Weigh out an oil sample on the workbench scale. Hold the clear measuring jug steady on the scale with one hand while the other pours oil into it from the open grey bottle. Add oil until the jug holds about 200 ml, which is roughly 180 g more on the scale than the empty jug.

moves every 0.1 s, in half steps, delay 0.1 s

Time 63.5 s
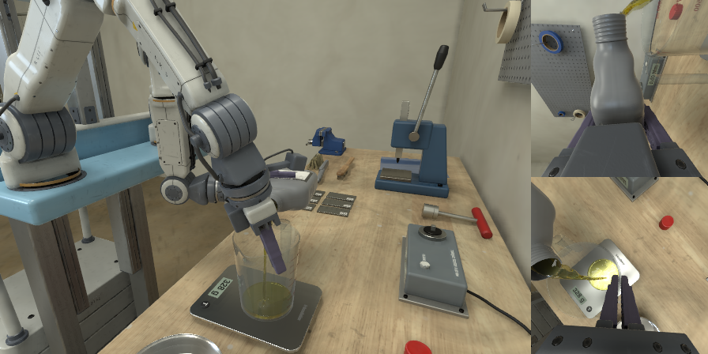C520 R504578354528594518535507407005e440466366 L514562401600503493497599489057e450487407

L500496500504500499500
L500496500504500499500
L500496500504500499500
hold
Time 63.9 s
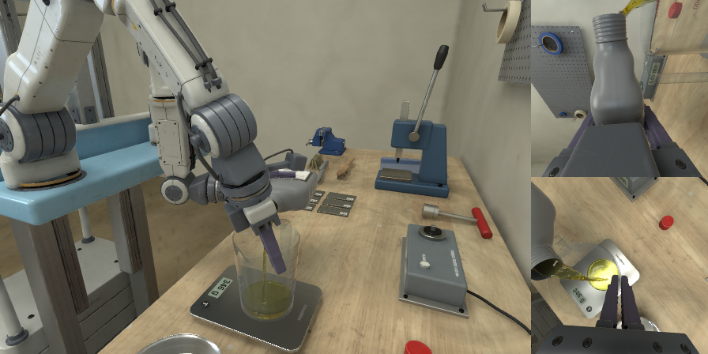C520 R504578354528594518535507407005e440466366 L514562401600502493497600491057e450487407

L500496500502500498500
hold
L498498500502500498500
hold
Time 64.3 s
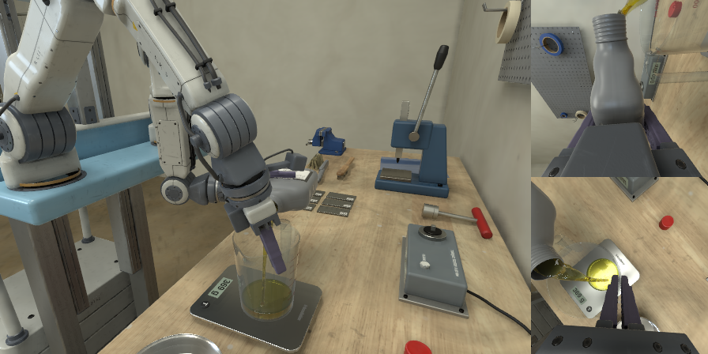C520 R504578354528594518535507407005e440466366 L514562401600502493498600492057e450487407

hold
hold
hold
hold
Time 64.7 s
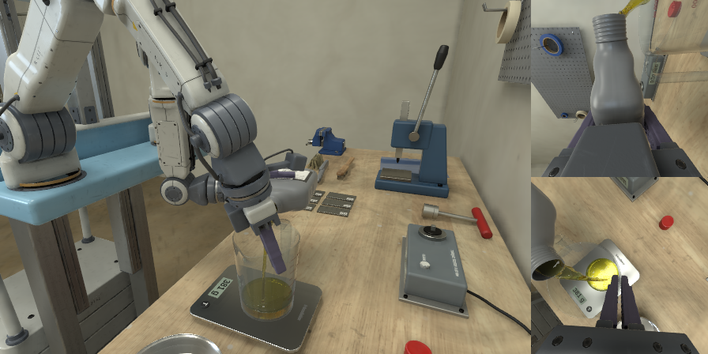C520 R504578354528594518535507407005e440466366 L514562401600502493498600492057e450488406

hold
hold
hold
hold
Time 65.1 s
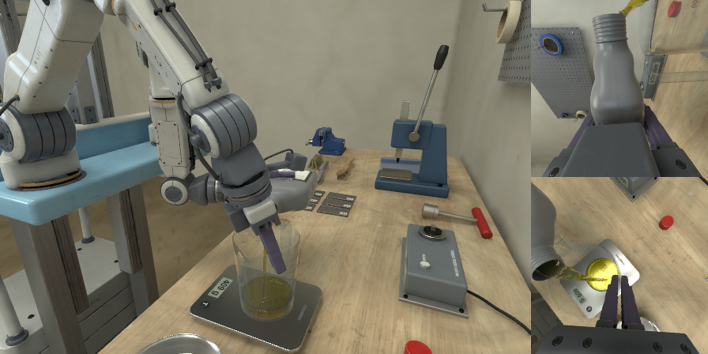C520 R504578354528594518535507407005e440466366 L514562401600502493498600493057e450488406

hold
L500496500498500500500
L500498500485500504500
L500500500471500508500
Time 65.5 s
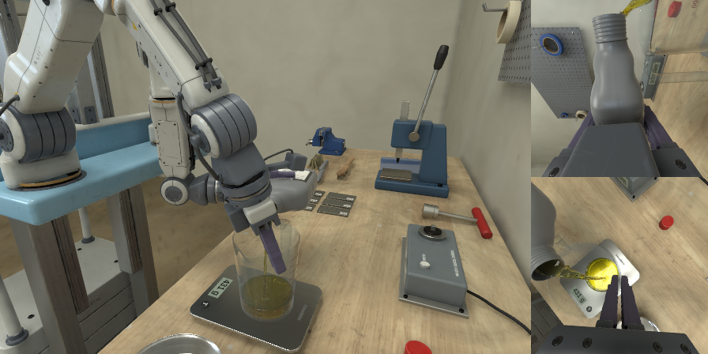C520 R504578354528594518535507407005e440465366 L514562401600502493497600490057e450487406

L498498498458500512500
L499494494454500511500
L497488490454500513500
L498484488454500513500
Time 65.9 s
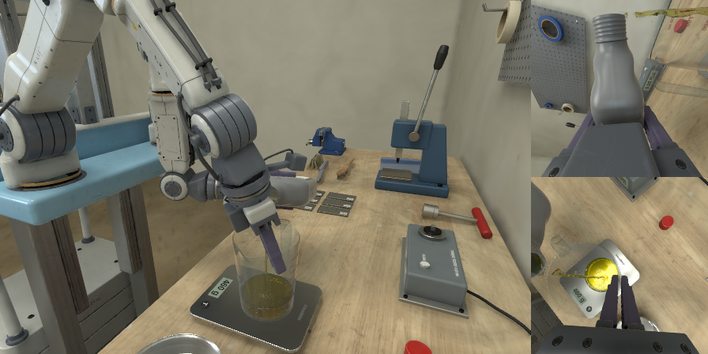C520 R504578354528594518535507407005e440465366 L514562400599507492491595469057e450485408

L501484492454496511500
L506486501454492511500
L518488515456488510500
L528492528456484510500
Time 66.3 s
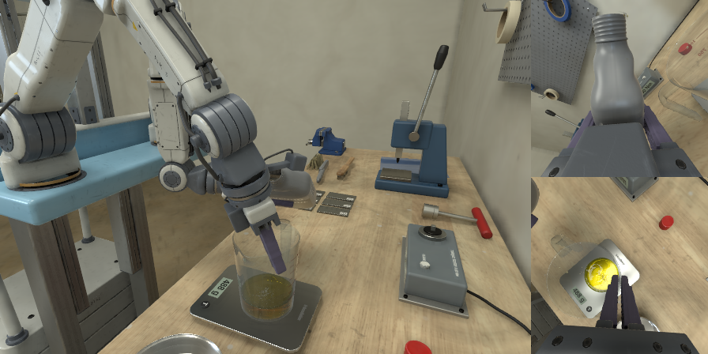C520 R504578354528594518535507407005e440466366 L514560399599512492485582444057e449480411

L536496542458480508500
R500500500500500502523 L541498548459476506500
L545500555459474504500
L544502559459472504500
